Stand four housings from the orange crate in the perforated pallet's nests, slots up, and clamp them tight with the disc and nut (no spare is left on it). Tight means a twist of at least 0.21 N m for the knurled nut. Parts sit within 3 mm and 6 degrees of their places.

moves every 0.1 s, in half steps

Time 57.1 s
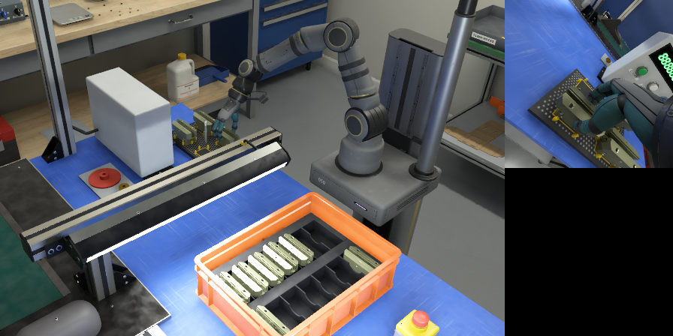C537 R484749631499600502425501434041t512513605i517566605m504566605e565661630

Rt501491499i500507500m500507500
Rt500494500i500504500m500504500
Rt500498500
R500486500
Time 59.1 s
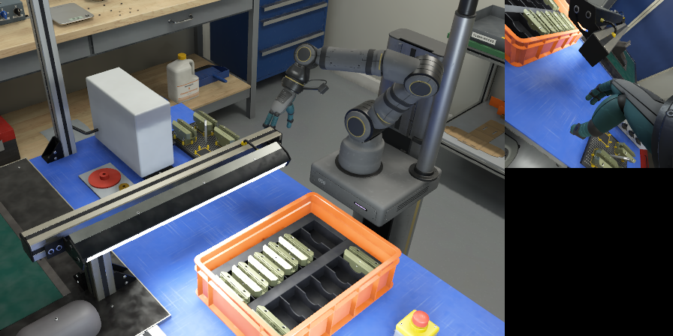C537 R525715585503600505424506435053t513507604i517572605m504572605e615667575

R586490392501500496500e596586473
R584494390502500494500e587586487
R581498388e577582499
R575500386e565574507
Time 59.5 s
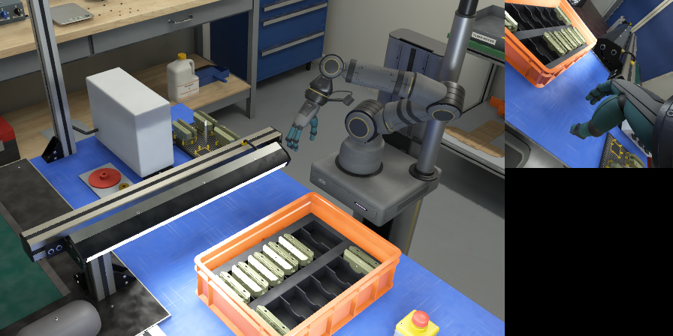C537 R540713566505600507424508435053t513507604i517572605m504572605e631682572

R571498384500500494500e553562511
R565498379e536552507
R560498375501500496500e524542502
R554498373501498496500e512532495
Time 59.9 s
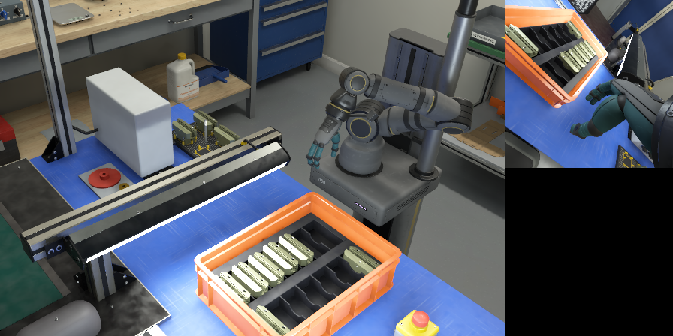C537 R552713546507599508424510435053t513507604i517572605m504572605e638693573

R548498371501498496500e504510498
R542498369e495482506
R539496366501500496500e485464506
R538496365e476470491
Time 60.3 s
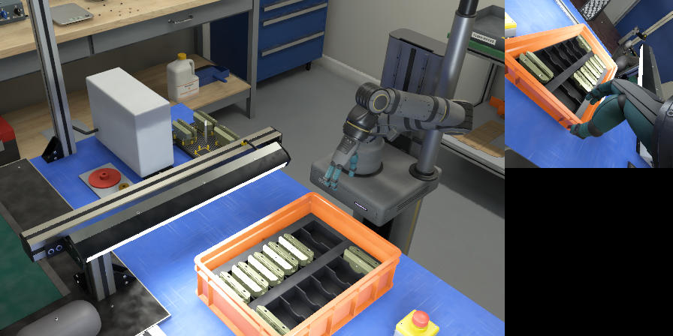C537 R561713524509599510425513435053t513507604i517572605m504572605e638692573

R535496365498500496500e467488467
R533496364498500496500e462500455
R534498366e456504447
R528524383500500497500e461506457
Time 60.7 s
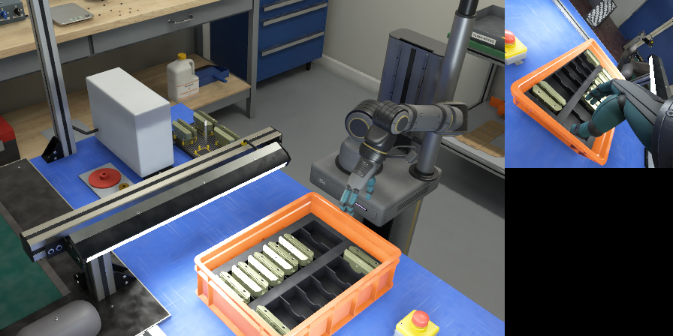C537 R567713501511599511425515436053t513507604i517572605m504572605e632691566

R522560406500500497500e473506470
R512592439498500496500e492508488
R506608468498498496500e506506502
R501598490
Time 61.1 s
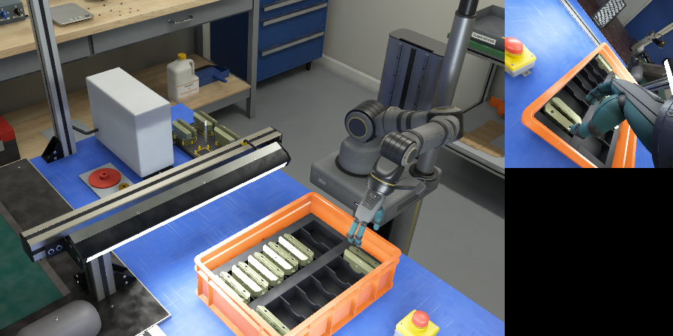C537 R570726488513598512425517436053t513507604i517572605m504572605e629692562

R501576498
R500544500
hold
hold
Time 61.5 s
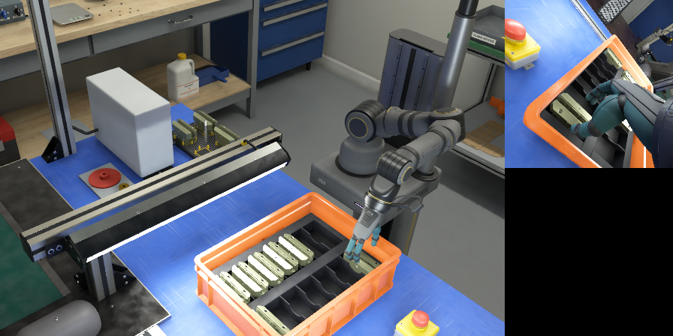C537 R571736488513598511426517435053t513507604i517572605m504572605e630694563

hold
hold
hold
R496498502
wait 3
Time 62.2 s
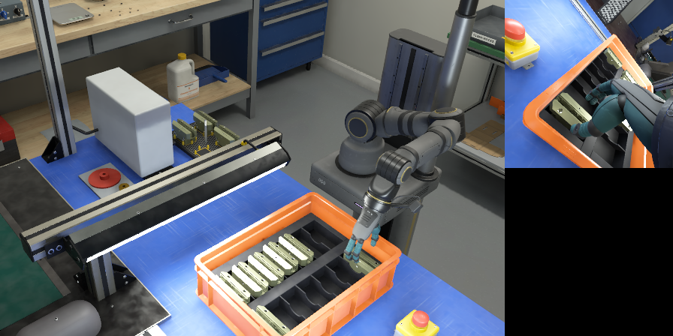C537 R571736488513599511426517435053t513507604i517572605m504572605e630694563

R499518502e500496503
R500538503e502494504
R500552503e503498503
R499552502e504506501
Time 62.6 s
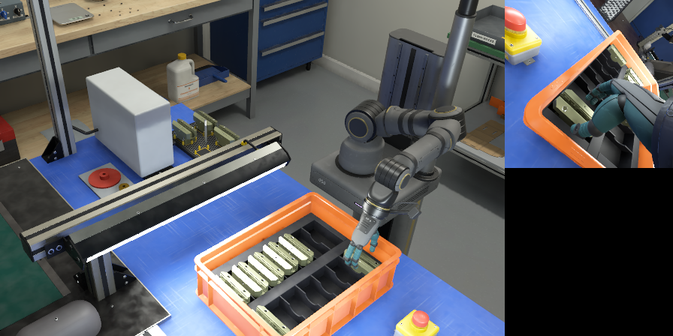C537 R571742488513598511426517435053t513507604i517572605m504572605e631693563

R499536502e504510498
Re501506498
hold
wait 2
Rt500507500i500494500m500494500
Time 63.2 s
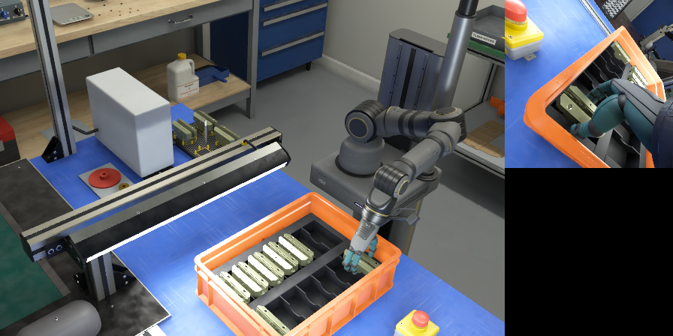C537 R571745488513599511426517435053t513507604i517572605m504572605e631694563

Rt500512500i500489500m500489500
Rt500512500i500488500m500488500
Rt500508499i500496499m500498499
Rt501521495i500489497m500496498
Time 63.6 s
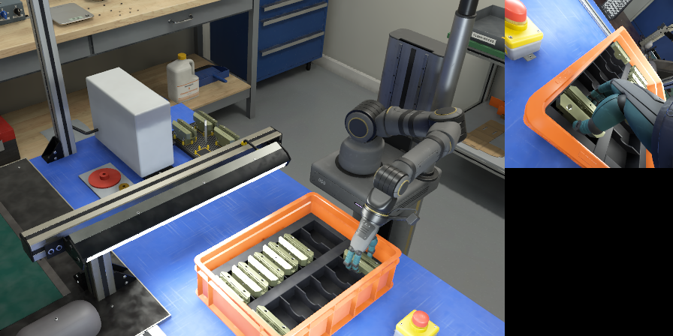C537 R571745488513599511426517435038t513513604i517564605m504565605e631694563

Rt503534489i500481495m500492497
Rt503535487i500478494m500490497e493484502
Rt504537486i499475493m500486496e482456509
Re469432516
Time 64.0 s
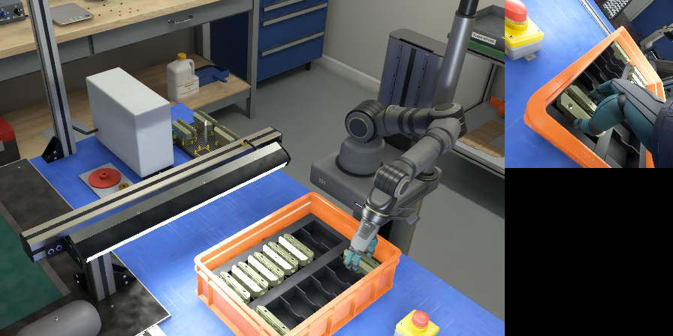C537 R571745488513599511426517435036t513516604i518563605m503564605e630692564

Re459424518
Ri500476493e453428518
Rt504536486i500477493m501488496e449434517
Rt503535487i500478494m501489497e446440515
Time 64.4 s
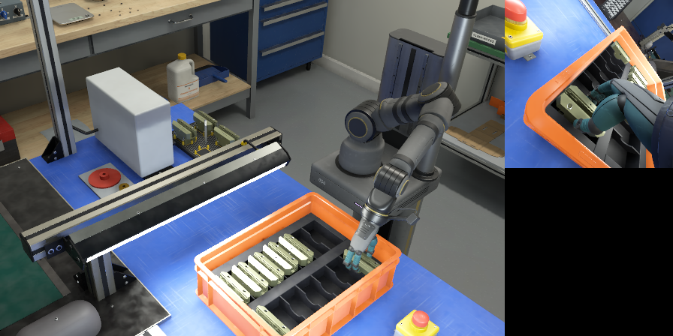C537 R571745488513599511426517435036t513515604i518563605m504564605e623679567

Re444446513
R498490499t503534488i499479494m500489497e454458511
R498476499t503533488e470472511
R498454499t503533489e484482513
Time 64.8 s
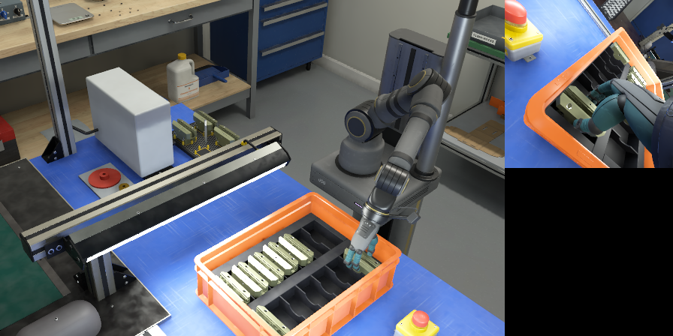C537 R571744488513599511426517435036t513515604i518563605m504564605e615671570

R497436500t503532489e490484515
R497420500e491482516
R497408500e490482518
R499398504e489480519
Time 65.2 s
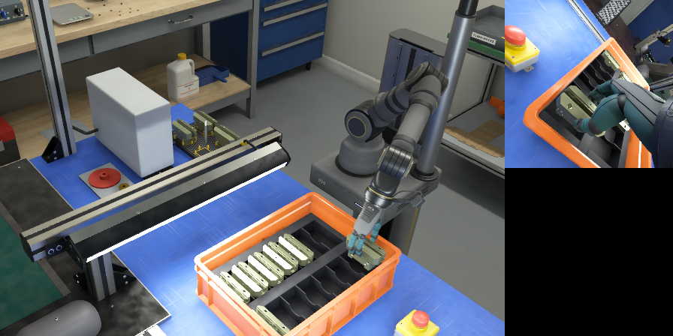C537 R571730488513599511426517435036t513515604i518563605m504564605e614668573

R501388514e487478525
R509398536e491468545
R517424569e497460578
R526460600e501456605
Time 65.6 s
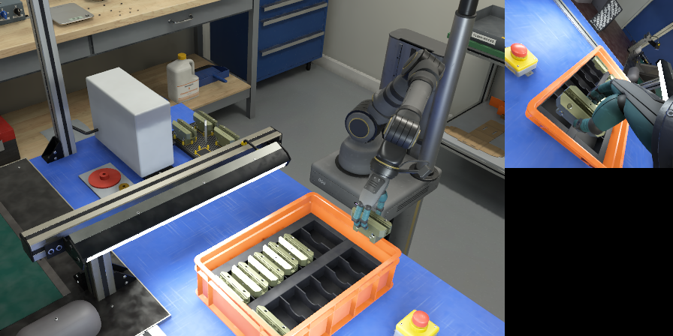C537 R573714495513599510426517435036t513515604i518563605m504564605e612663580

R532486618
R532502621503500500500
R530506614e527494608
R526504597e525502591
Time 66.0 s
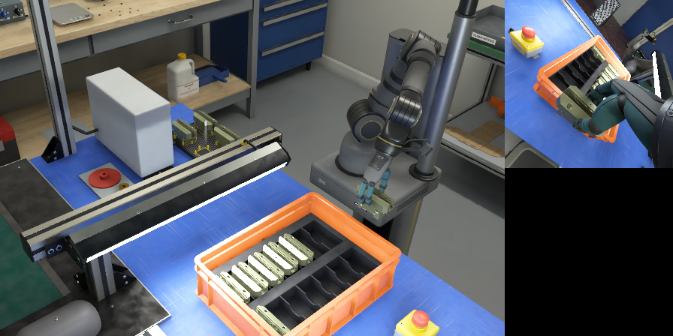C537 R578714515513599511426517435036t513515604i518563605m504564605e615658601

R519502574e519506571
R511500549e512506544
hold
hold
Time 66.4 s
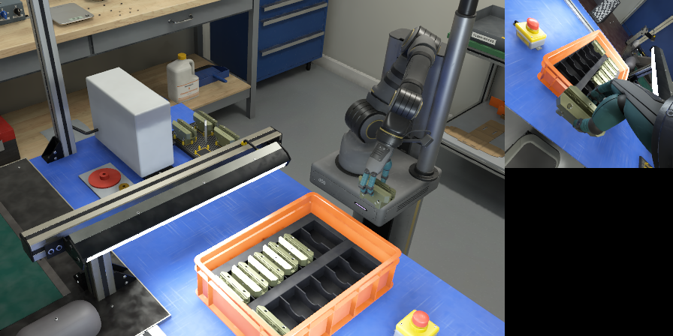C537 R581714523513599511426517435036t513515604i518563605m504564605e618659611

hold
hold
B500497500
B500489500
B501477500
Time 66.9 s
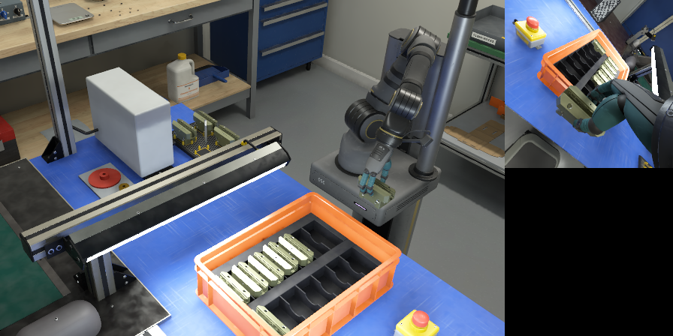C537 R580715524513598512426517435036t513515604i518563605m504564605e616659612

B501464500
B502453500
B502444500
B502437501
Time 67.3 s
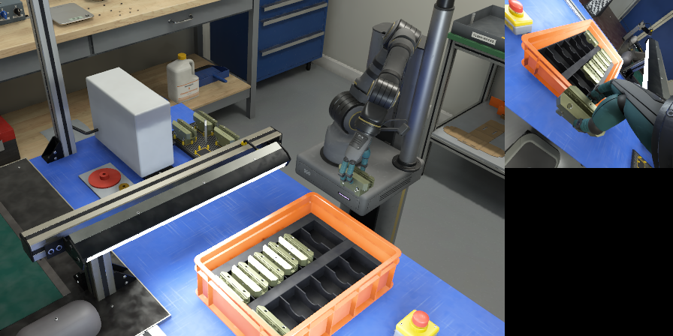C537 R567714537513598511426517435036t513515604i518563605m504564605e604659625

B502432501
B502430500
B502431500
B502434500
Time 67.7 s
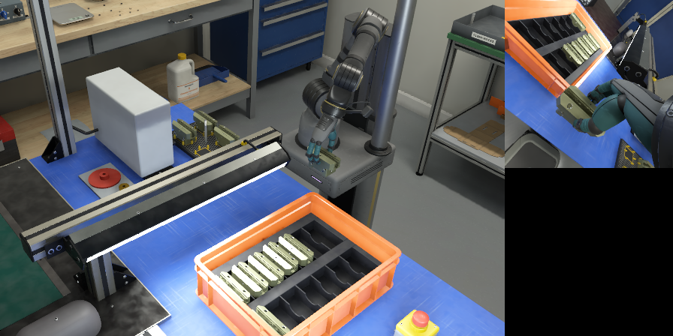C537 R548714557513598511426517435036t513515604i518563605m504564605e585659645

B502439501
B501447500
B501457500
B501469500
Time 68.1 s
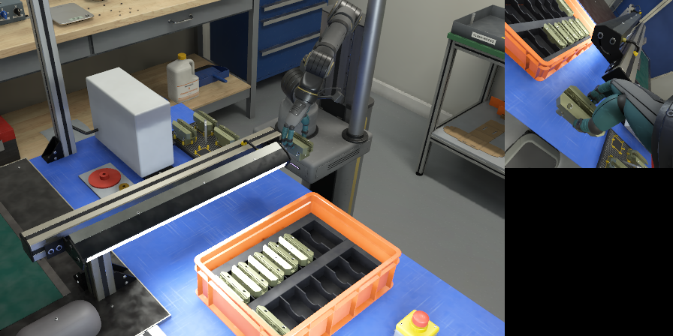C537 R533714573513598511426517435036t513515604i518563605m504564605e570659661

B501481500
hold
hold
hold
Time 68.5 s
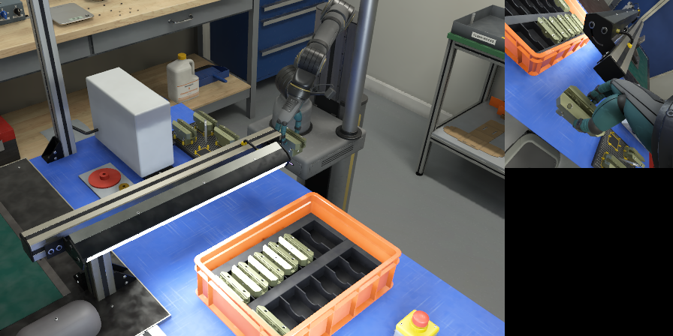C537 R530714577513598511426517435036t513515604i518563605m504564605e567659664

hold
hold
R487498515
R475500533
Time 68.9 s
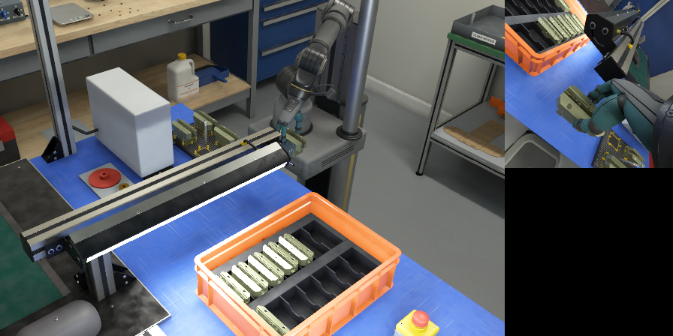C537 R530714577513598511426517435036t513515604i518563605m504564605e567659665

R450504557
R428508573
R409514580
R398520581
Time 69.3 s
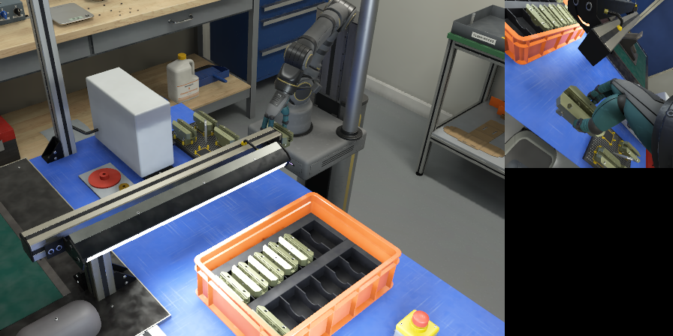C537 R520716588513599511426517435036t513515604i518563605m504564605e568661670

R390524578
R386526571
R382528566499502502500
R379528563
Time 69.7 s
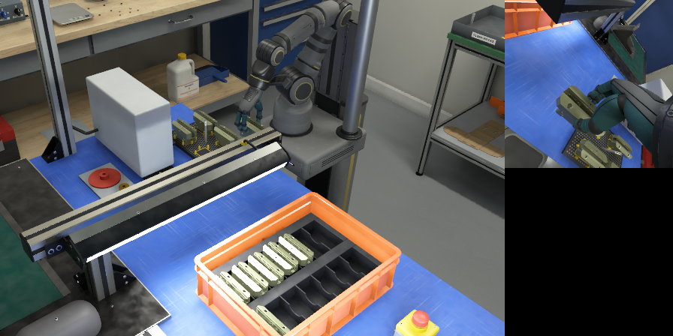C537 R501720600514599511426517435036t513515604i518563605m504564605e565659671

R379528563
R379530563
R380536562
R386546555
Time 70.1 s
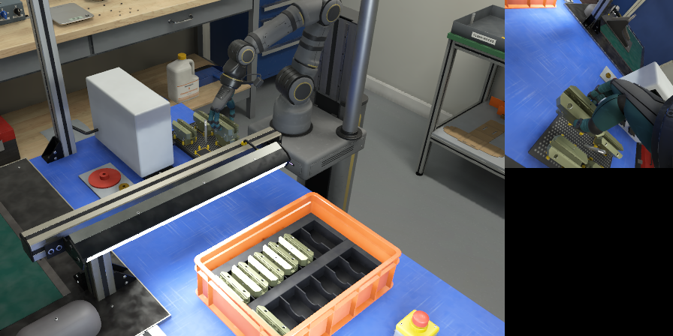C537 R481726611514599510425517435036t513515604i518563605m504564605e554655667

R409566543
R437584531t504532489i499480494m500490497
R467582517
R486564507
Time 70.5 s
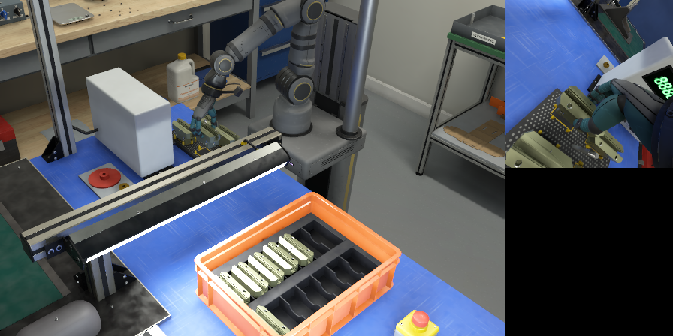C537 R468739617513599510425517436036t514515604i518563605m504564605e542653662

R494536500
hold
hold
hold
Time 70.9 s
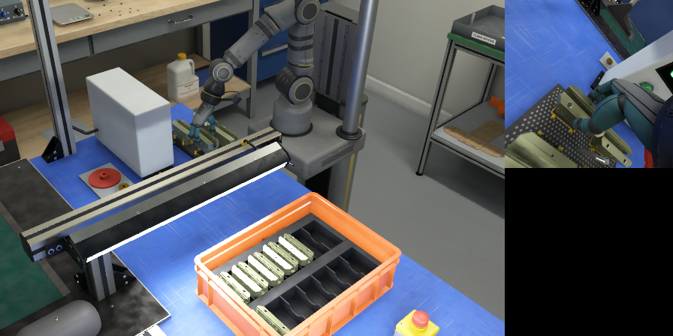C537 R468744617513599510425516436036t514515604i517564605m504564605e539652661

R500508500499498502500
R498516499497494500500
R500522497
R500520497
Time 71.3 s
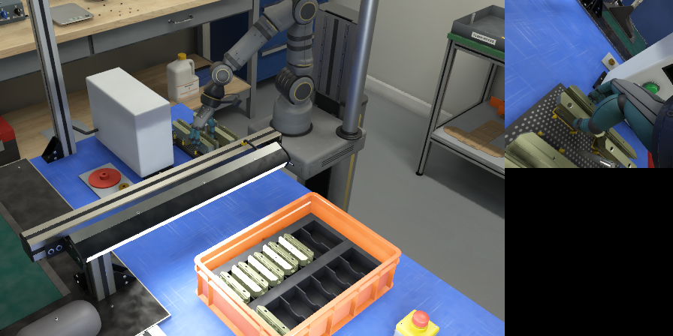C537 R468747617512599510427516434036t514515604i517564605m504564605e537652661

R500518500
R499514502t502533488i499479494
R499510502
hold
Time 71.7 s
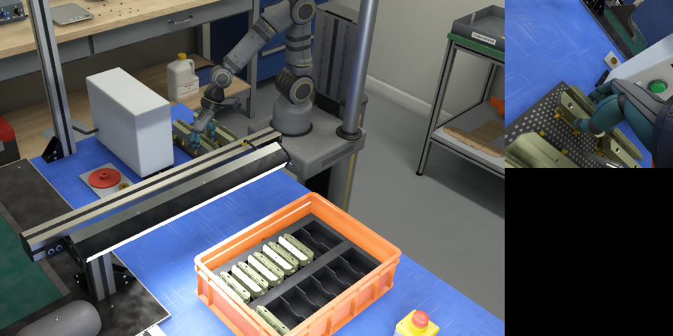C537 R468749617512599509427516434036t514516604i516564605m503564605e536652660

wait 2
Rt501517496i500489498m500495499
Rt501500500i500499500m500499500
Rt500499500i500501500m500501500
Rt500499500i500501500m500502500
Rt500499500i500502500m500502500
Rt500498500i500502500m500503500
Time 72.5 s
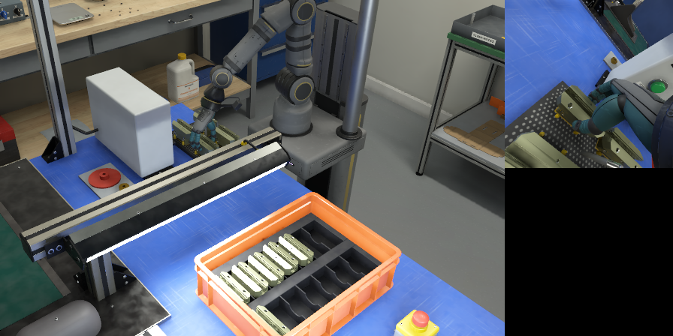C537 R468749617512599509427515434041t514513604i516567605m503567605e536652660

Rt500491500i500509500m500507500
Rt499493500i501507500m500505500
Rt499496500i501503500
R500490500i501499500
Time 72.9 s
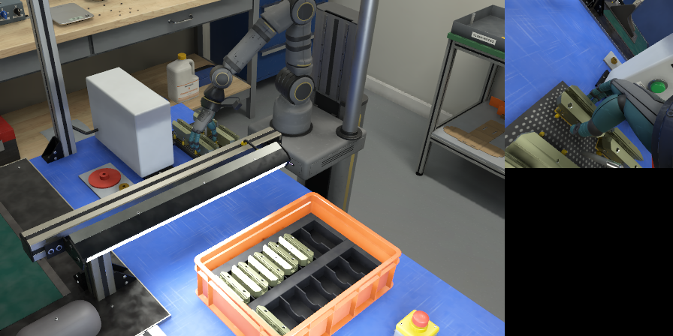C537 R468749617512599509427515434054t513506605i517573605m503572605e536652660

R500472500
R498444499t500501500
R497418500
R499408502
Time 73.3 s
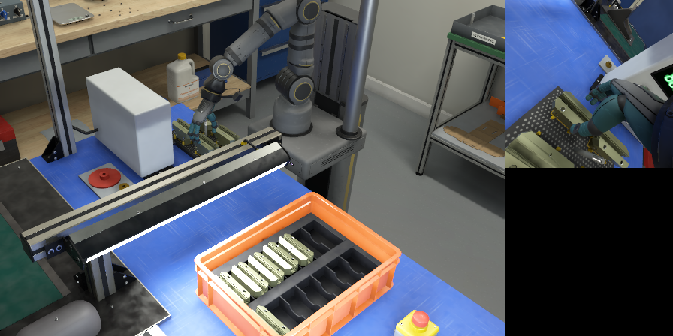C537 R468739617512599509427515434053t513507605i517572605m503572605e540652662

R499418502
R500442500
R498468499
hold
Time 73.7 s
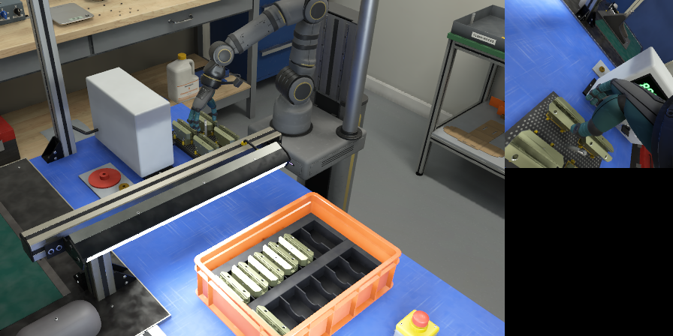C537 R468730617512599509427515434052t513507605i517572605m503572605e545653664

hold
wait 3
R497502500
hold
hold
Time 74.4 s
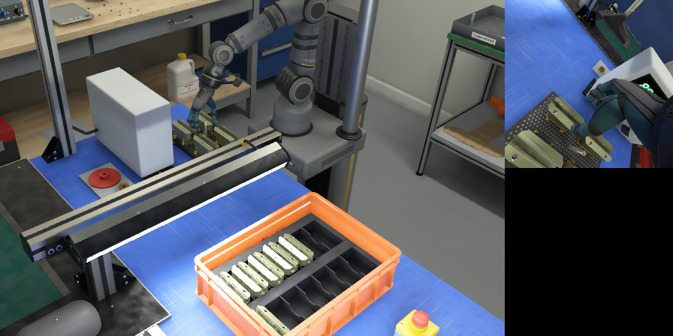C537 R468730617512599509427515434052t513507605i517572605m503572605e545653664

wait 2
B503500500
B507500500
B508500500
hold
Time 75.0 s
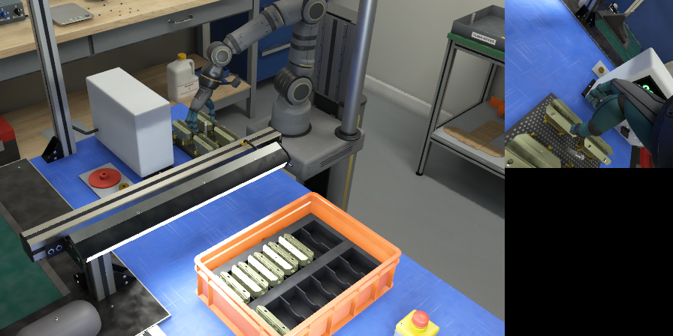C537 R466730615512599509427515434052t513507605i517572605m503572605e544653663

hold
hold
hold
hold
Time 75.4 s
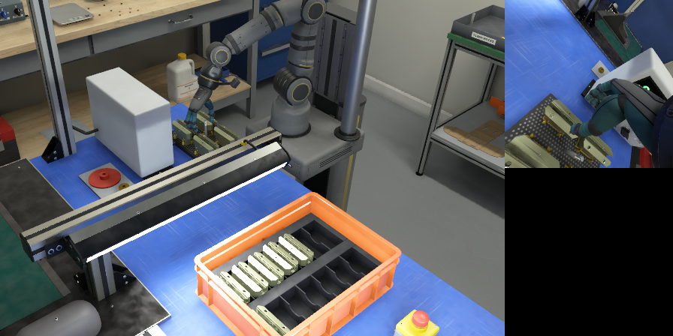C537 R466730615512599509427515434052t513507605i517572605m503572605e543653663

R502500491499506502500t500503500i500497500m500497500
R510500482499514504500t500505500i500495500m500495500
R518498466499526507500t500501500i500499500m500499500
R521500453498536509500t500510499i500494499m500497499
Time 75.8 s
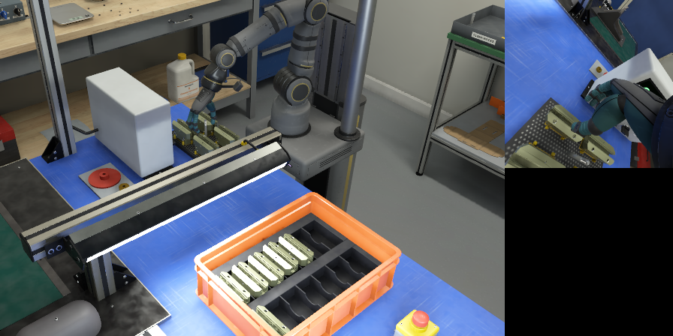C537 R468730612511599508420513441046t513510605i517569605m503569605e545653663

R516502443497542510500t500502500i500498500m500498500
R506504440497544513500t500508500i500494500m500496500
R490510437497546513500t500498500i500501500m500499500
R475514437497548513500
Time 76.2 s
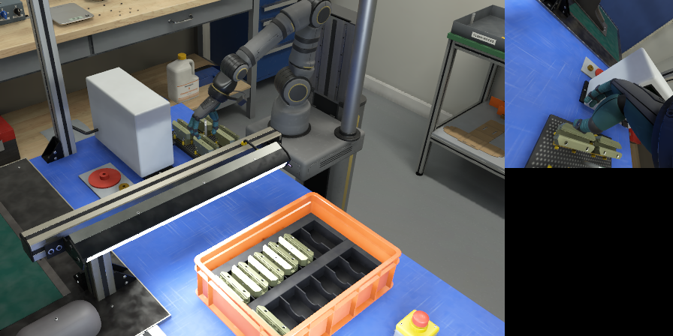C537 R469731601505600505407506464038t513515604i517565605m503566605e547653658

R457520436495548512500m500501500
R442522436495548512500
R425524434494546513500
R409526434496546515500
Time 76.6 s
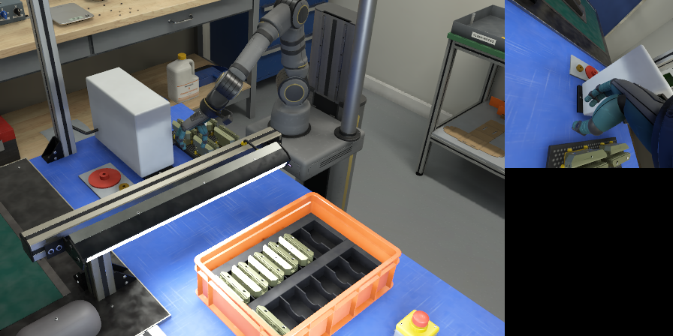C537 R459734590499600502400500491042t513512604i517567605m503567605e530653652

R398530435496548515500
R393534434497548516500
R395536435497548516500
R394538437500548516500
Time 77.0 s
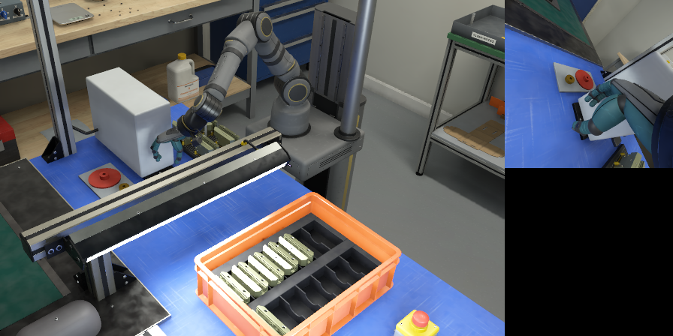C537 R441740578492600501402492519042t513512604i517567605m503567605e503663644

R387540447501546514500
R380542462504544514500
R374544488503538513500
R373542511501532511500
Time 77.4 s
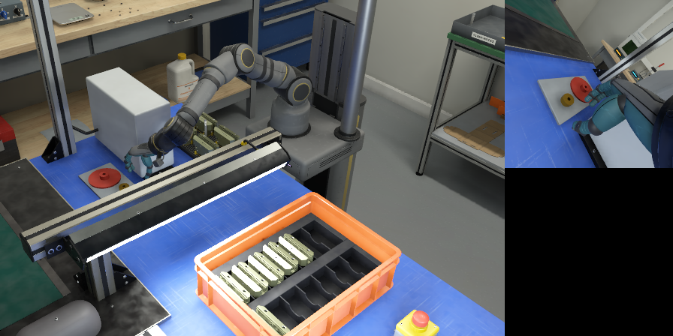C537 R420746573486599505411485543042t513512604i517567605m503567605e491682628

R378540533501526508500
R387536544501520508500
R410528542500514506500
R435520531500508506500
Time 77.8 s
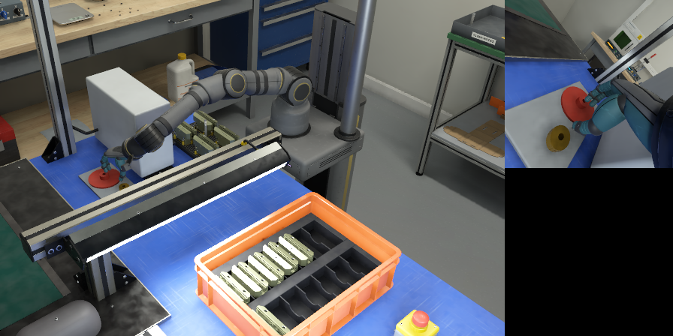C537 R402752579483598507417482554042t513512604i517567605m503567605e485699622

R463510516
hold
hold
hold
hold
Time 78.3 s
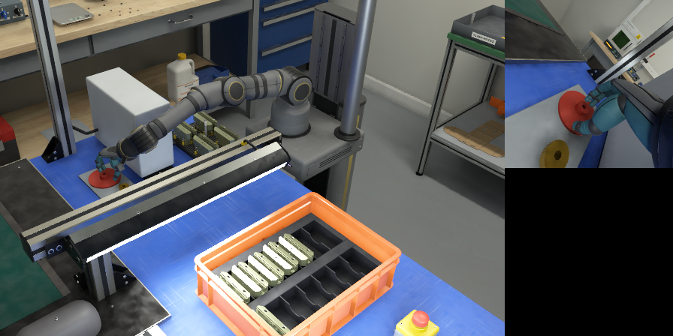C537 R398753580482598507418481554042t513512604i517567605m503567605e485704621

hold
hold
R502498501
hold
R502498501
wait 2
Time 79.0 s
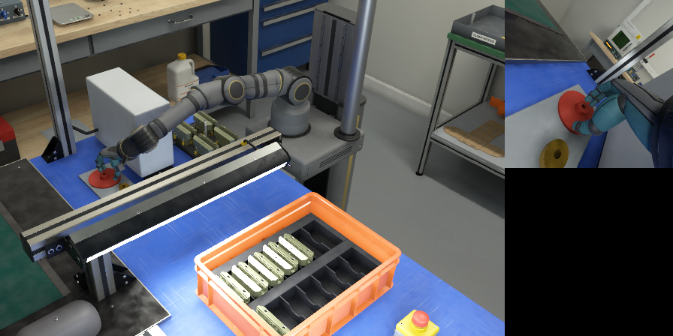C537 R399753581482598507418481554042t513512604i517567605m503567605e485704621

Rt501512500i500511500m500513500
Rt501518501i500510501m500519501
Rt501518500i500509501m500519500
Rt502515499i500506500m500515499
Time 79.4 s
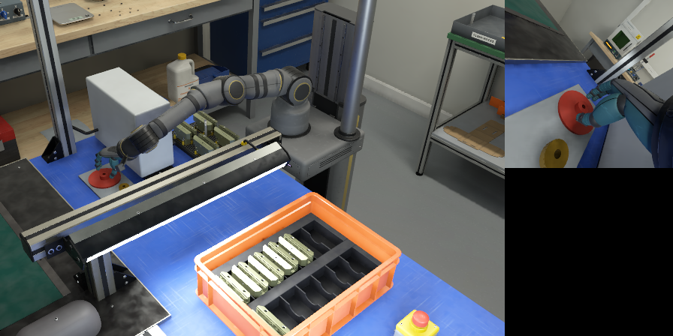C537 R399753581482598507418481554040t514529605i518578606m503586606e485704621

Ri500507500m500510499
Rt501505499i500507499
Ri500507499
Ri500508498
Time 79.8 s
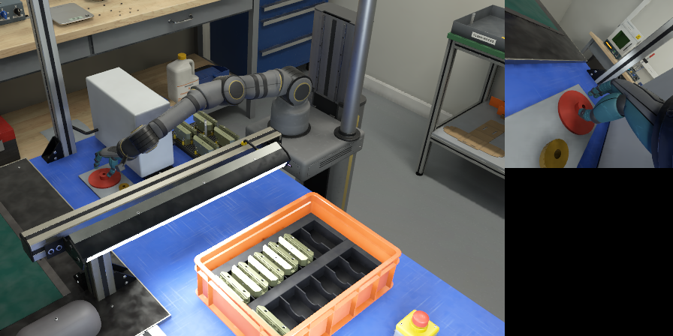C537 R399753581482598507418481554042t515536604i518587605m503593605e485704621

hold
hold
R500512503
R500524503
R500532503
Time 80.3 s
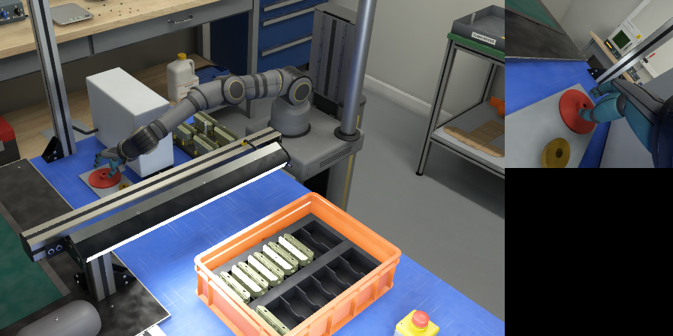C537 R399755581482598507418481554043t515536604i518590604m503594605e485704621

R499530502
R500522500
hold
Rt500500499
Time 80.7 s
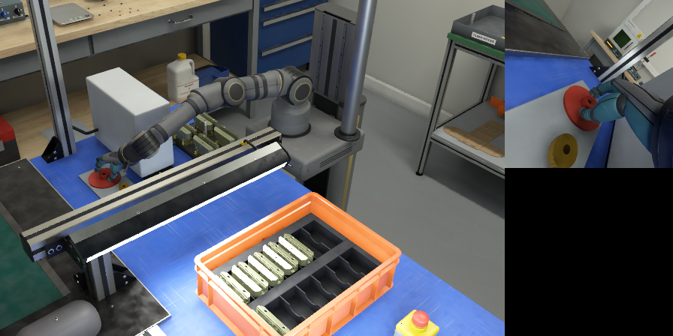C537 R399758581482598507418481554041t515538603i518590604m503594605e484705621

Rt499500498
Rt499499499
Rt500500499i500497501m500493500
Rt500497502i501495501m500485501
